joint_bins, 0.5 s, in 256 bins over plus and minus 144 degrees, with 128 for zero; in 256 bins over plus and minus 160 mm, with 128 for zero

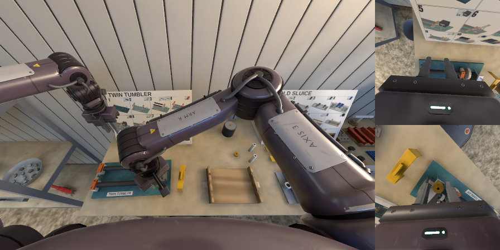R joints 99 -12 -104 102 -73 5 159, 282 122 94, 0 0 -100, -71 71 0, 40. L joints 124 58 -128 100 -79 15 -50, 480 341 177, 0 0 -100, 3 -100 0, 30. Torso joints 770. Base. Head 0 50. Camera 133 3 626, 64 0 -77, 0 -100 0

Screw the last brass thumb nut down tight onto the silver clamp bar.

135 133 128 134 131 133 120 92 128 128 128 128 128 128 128 70 127 128 128 128 128 128
